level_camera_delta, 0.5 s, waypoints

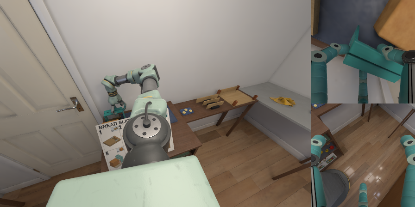R 415 299 -76, 38 67 64, 67 28 -69, 142, tips 0 -82 147, 71 41 147, -71 41 147. L -287 556 576, 0 100 0, -20 0 -98, 59, tips 0 38 146, 32 -18 146, -33 -19 146. Base. Head 80 40. Camera 709, 0 65 76, 100 0 0

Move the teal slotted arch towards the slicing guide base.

R500500500500500500500 L552461564498436500485t500481494i480513492m522516491 B500500500
